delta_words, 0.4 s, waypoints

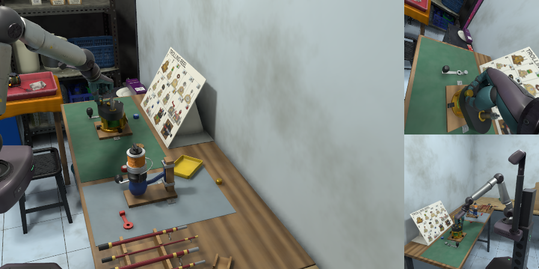R -387 666 1475, 1 100 1, 23 -1 97, 6, tips 13 32 124, 17 62 127, 6 44 69, -10 41 63, -21 41 57. Base. Camera 794, 1 48 88, 100 -3 0

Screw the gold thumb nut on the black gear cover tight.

R right 0 open 7t503495499i498505499m500500499r500500500l500500500 B500500500
